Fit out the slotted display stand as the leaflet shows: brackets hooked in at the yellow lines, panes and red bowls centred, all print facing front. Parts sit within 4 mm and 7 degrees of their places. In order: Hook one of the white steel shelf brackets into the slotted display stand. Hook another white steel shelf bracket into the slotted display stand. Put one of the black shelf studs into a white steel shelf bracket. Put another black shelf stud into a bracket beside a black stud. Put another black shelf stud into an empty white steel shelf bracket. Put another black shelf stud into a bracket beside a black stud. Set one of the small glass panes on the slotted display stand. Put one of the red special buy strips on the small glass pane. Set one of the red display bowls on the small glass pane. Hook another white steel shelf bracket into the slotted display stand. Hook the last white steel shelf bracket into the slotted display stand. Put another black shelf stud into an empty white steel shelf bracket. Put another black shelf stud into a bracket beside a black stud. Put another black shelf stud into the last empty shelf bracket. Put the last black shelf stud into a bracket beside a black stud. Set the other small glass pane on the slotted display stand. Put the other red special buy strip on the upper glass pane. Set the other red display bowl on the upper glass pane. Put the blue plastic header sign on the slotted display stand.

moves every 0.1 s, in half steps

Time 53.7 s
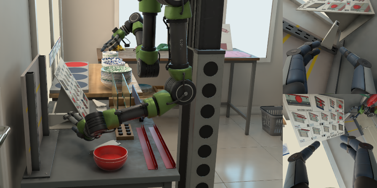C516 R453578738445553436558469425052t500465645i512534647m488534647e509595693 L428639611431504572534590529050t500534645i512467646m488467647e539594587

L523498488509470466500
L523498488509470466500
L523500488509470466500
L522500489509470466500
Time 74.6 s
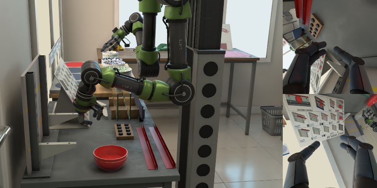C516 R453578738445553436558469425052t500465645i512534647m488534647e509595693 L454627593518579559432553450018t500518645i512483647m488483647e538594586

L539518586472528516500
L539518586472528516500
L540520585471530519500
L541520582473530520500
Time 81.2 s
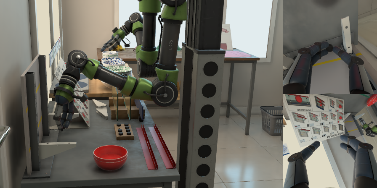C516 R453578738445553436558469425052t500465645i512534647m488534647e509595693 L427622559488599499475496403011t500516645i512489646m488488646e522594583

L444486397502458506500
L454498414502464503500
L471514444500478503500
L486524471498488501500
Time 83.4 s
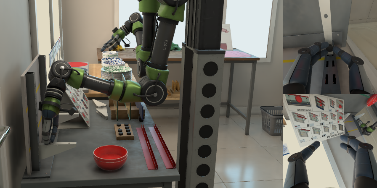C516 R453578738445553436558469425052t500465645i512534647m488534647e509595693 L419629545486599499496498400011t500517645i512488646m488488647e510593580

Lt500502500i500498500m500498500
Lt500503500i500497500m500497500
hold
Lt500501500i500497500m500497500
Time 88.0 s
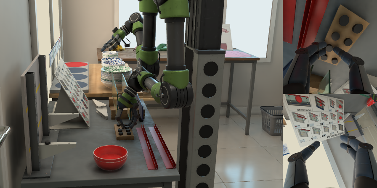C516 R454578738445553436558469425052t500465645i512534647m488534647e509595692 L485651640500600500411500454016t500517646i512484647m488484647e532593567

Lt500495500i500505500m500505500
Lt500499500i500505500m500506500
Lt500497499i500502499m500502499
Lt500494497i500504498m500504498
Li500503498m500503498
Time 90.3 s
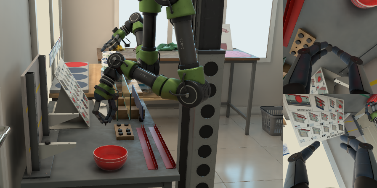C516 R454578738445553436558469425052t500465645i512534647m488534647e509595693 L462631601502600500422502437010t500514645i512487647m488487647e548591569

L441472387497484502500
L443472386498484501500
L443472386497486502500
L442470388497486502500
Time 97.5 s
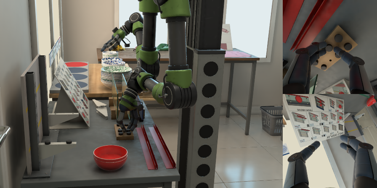C516 R454578738445553436558469425052t500465645i512534647m488534647e509595692 L486651630499600500426500432017t500518646i512484647m488484647e535592564

Lt500494500i500506500
Lt500499500i500506500
Lt500496498i500503498m500503498
Lt500493497i500504498m500505498
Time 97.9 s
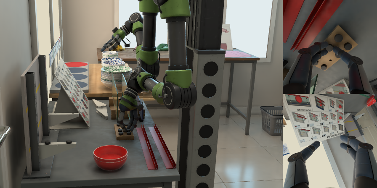C516 R454578738445553436558469425052t500465645i512534647m488534647e509595692 L486651631499600500426500432012t500516646i512488648m488487647e535592564

Lm500504498
hold
hold
L502492499
L502478499
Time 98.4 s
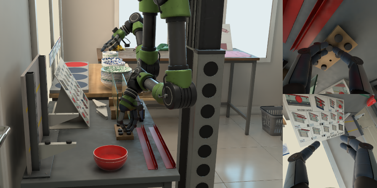C516 R454578738445553436558469425052t500465645i512534647m488534647e509595693 L487651630500600500426500432010t500515645i512488647m488488647e535592564

L496458498
L489446498500496500500
L469440498501492502500
L445438496501488504500
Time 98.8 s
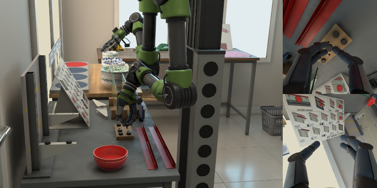C516 R454578738445553436558469425052t500465645i512534647m488534647e509595693 L484643630499600500428500431010t500515645i512487647m488488647e535592565

L418440493502484506500
L400444492500480507500
L388448490500478507500
L384452488500476507500
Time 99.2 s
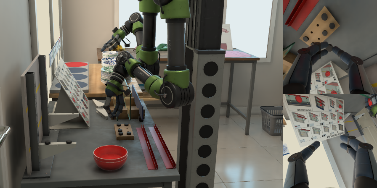C516 R454578738445553436558469425052t500465645i512534647m488534647e509595693 L468633629496600501436498423010t500515645i512487647m488488647e532594575

L383454487502476509500
L383456487500476510500
L382458485500478510500
L382460485500478507500
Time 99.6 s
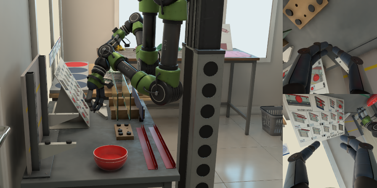C516 R453578738445553436558469425052t500465645i512534647m488534647e509595693 L447625627492600501448496415010t500515645i512487647m488488647e523594586

L381464486500478507500
L379470487500476507500
L379478487499476506500
L381486491499478506500
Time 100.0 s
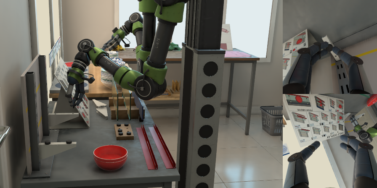C516 R453579738445553436558469425052t500465645i512534647m488534647e509595693 L425620625489599500460495408010t500515645i512487647m488488647e507592596

L396500494499482506500
L420512499501484504500
L453522500
L478526501
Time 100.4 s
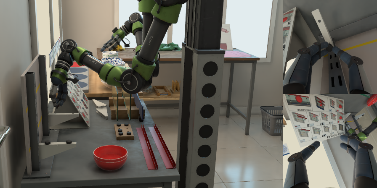C516 R453579738445553436558469425052t500465645i512534647m488534647e509595692 L409621624487599498470495405010t500515645i512487647m488488647e495588601

L494520499
hold
hold
Li500505498
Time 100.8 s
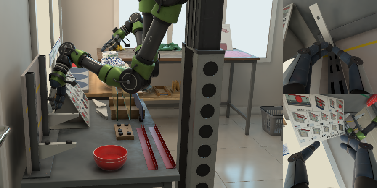C516 R453578738445553436558469425052t500465645i512534647m488534647e509595692 L408624624487599499470495405010t500515645i512487647m488488647e495588601

hold
L502500499
L502508499498500501500
L502516499
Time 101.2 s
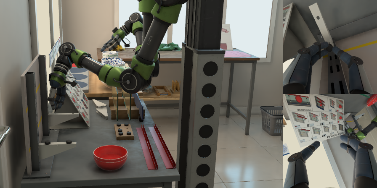C516 R453579738445553436558469425052t500465645i512534647m488534647e509595693 L408625624486599498470494405010t500515645i512488647m488488647e495588601

L502520499
L502520499
L502518499
L502516499
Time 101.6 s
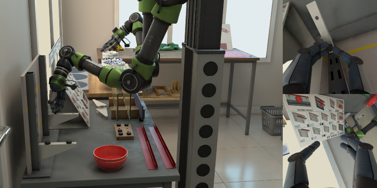C516 R453579738445553436558469425052t500465645i512534647m488534647e509595693 L408628625486599498470494405010t500515645i512488647m488488647e495588601

hold
hold
hold
L503500498t500496499i500503499m500503499
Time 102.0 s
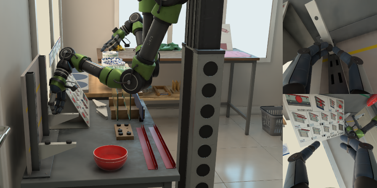C516 R453579738445553436558469425052t500465645i512534647m488534647e509595692 L408629625486599498470494405010t500515645i512488646m488488647e496588600

Lt500499500i500501500m500501500
Lt500501500i500499500m500499500
Lt500502500i500498500m500498500
Lt500503500i500496500m500496500
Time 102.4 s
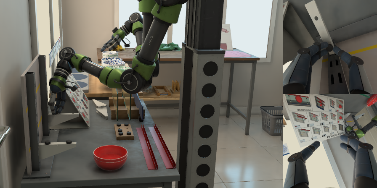C516 R453579738445553436558469425052t500465645i512534647m488534647e509595692 L408630624486599498470494405013t500517646i512487646m488487647e496588600

hold
hold
Lt500500499i500497501
L502496499t500499500m500501500
L504482499t500499500i500497501m500501500
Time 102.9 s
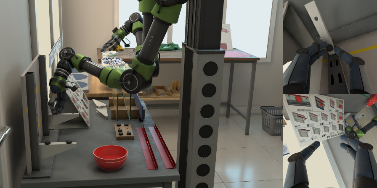C516 R453579738445553436558469425052t500465645i512534647m488534647e509595692 L408630624486599498470494405017t500519645i512485646m488484647e496588600

L513468498t500499500
L531464495500504500500m500499500
L556472491500508497500
L585484494499512496500
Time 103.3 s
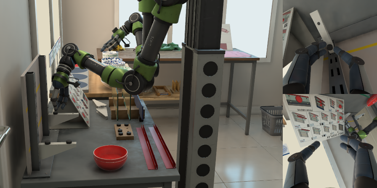C516 R453579738445553436558469425052t500465645i512534647m488534647e509595693 L413624624486599498468494405017t500518645i512483647m488484647e499589599

L610496501501518494500
L626508506500520493500
L632518510500522493500
L630530511498522491500
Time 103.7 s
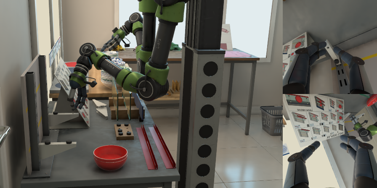C516 R454578738445553436558469425052t500465645i512534647m488534647e509595693 L433625625490599499458495410018t500518645i512483647m488483647e514593592

L627538511498524491500
L624544510498524491500
L624546510500524493500
L623550509501524492500
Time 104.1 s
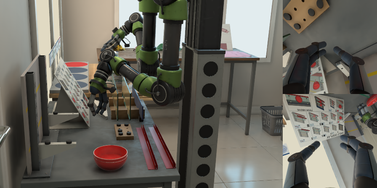C516 R453579738445553436558469425052t500465645i512534647m488534647e509595693 L455632627494600499445496417018t500518645i512483647m488483647e527595582

L620552508500522490500
L606554506500520490500
L588556505500516493500
L556552501501510494500
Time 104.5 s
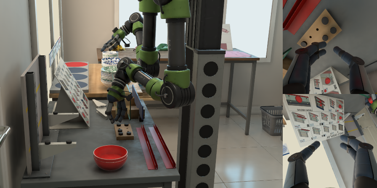C516 R454578738445553436558469425052t500465645i512534647m488534647e509595693 L475642629498600499435498424018t500518645i512483647m488483647e534593571

L527544500
L508526501502502499500
hold
L502502499
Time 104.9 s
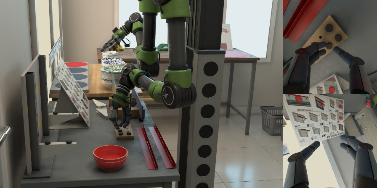C516 R453578738445553436558469425052t500465645i512534647m488534647e509595693 L478648629499600499433499426018t500518645i512483647m488483647e535593569

hold
hold
L500510500502500499500
L498520501
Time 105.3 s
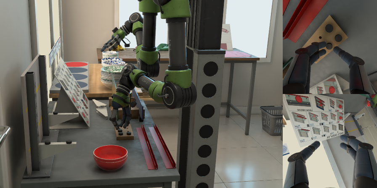C516 R454578738445553436558469425052t500465645i512534647m488534647e509595693 L478648629500600500433500426018t500518645i512483647m488483647e535593568

L498524501
L499520498
L500512500
L502506499
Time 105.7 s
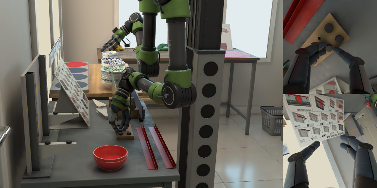C516 R454578738445553436558469425052t500465645i512534647m488534647e509595693 L478651629500600500433500426018t500518645i512483647m488483647e535593569

L502504499t500496500i500505500m500505500
Lt500495500
Li500505500m500505500
Lt500499500i500501500m500501500
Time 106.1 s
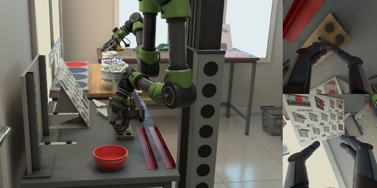C516 R454578738445553436558469425052t500465645i512534647m488534647e509595692 L478651629500600500433500426013t500515646i512485647m488486647e535593569

Lt500497498i500504498m500503498
Lt500495498i500505498m500505498
hold
hold
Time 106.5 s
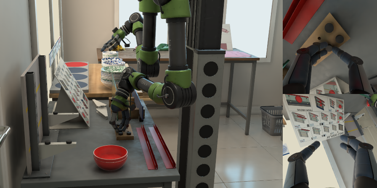C516 R454578738445553436558469425052t500465645i512534647m488534647e509595693 L478652629500600500433500426011t500514645i512486646m488487646e535593569

L502492499
L500480497
L499464498i500503500m500504499
L492454499t500497499i500502500m500503499
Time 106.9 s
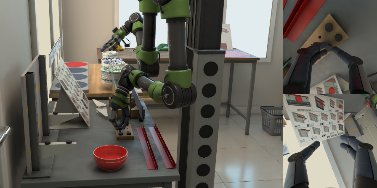C516 R453578738445553436558469425052t500465645i512534647m488534647e509595693 L477648629500600500433500426011t500515645i512486647m488487647e535593569

L470446500
L444442499500498500500
L419440498500496500500
L403440497498494501500
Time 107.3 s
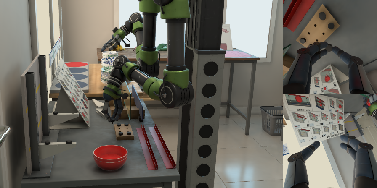C516 R454578738445553436558469425052t500465645i512534647m488534647e509595693 L467638629500600501434501425011t500515645i512486647m488487647e533594574

L395442496498494501500
L392444495498494501500t500496499i500503499m500504499
L392444495t500495498i500504498
L392446495500494503500
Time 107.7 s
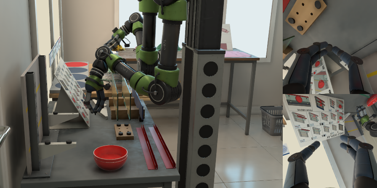C516 R453578738445553436558469425052t500465645i512534647m488534647e509595693 L448628628501600500436500423011t500514645i512487647m488487647e523594586

L392448492m500505498
L394456491500494500500t500497499i500502499m500504498
L410472492500496500500
L430492492m500503499
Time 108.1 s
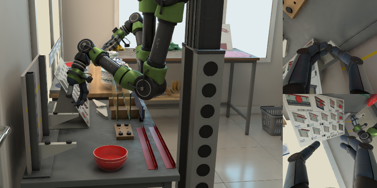C516 R453579738445553436558469425052t500465645i512534647m488534647e509595693 L430621627501600500439501421011t500515645i512486646m488487646e509592595

L459510495t500496499
L480522497
L496518498
hold
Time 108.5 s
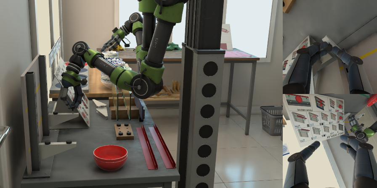C516 R453578738445553436558469425052t500465645i512534647m488534647e509595692 L426624627500600500439500421011t500514645i512486646m488487647e506592596

hold
hold
L503508500501498502500
L503516500
L504520499
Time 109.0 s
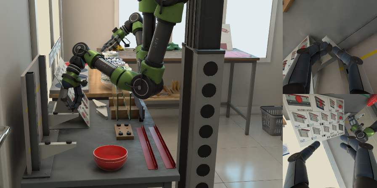C516 R453579738445553436558469425052t500465645i512534647m488534647e509595693 L426626627500600500439500420011t500514645i512486646m488487647e507592596

L503518498
L502518499
L502516499
L502512499
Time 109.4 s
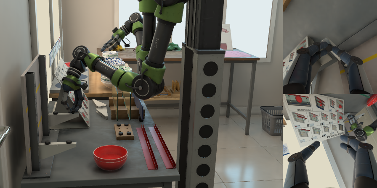C516 R453579738445553436558469425052t500465645i512534647m488534647e509595693 L426629627500600500440500420011t500514645i512486646m488487647e507592595

hold
hold
hold
Lt500497499i500502500m500503499
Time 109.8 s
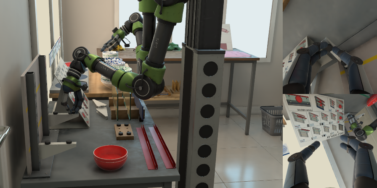C516 R453579738445553436558469425052t500465645i512534647m488534647e509595693 L426630627500600500440500420011t500514645i512486646m488487647e508592595

Lt500499500i500501500m500501500
Lt500501500i500499500m500499500
Lt500502500i500498500m500498500
Lt500503500i500497500m500497500
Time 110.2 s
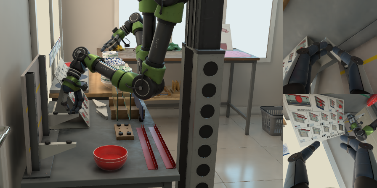C516 R453579738445553436558469425052t500465645i512534647m488534647e509595693 L426630627500600500439500420013t500516646i512485647m488486647e508592595

hold
Lm500498500
hold
L503496498
L503488498m500499500
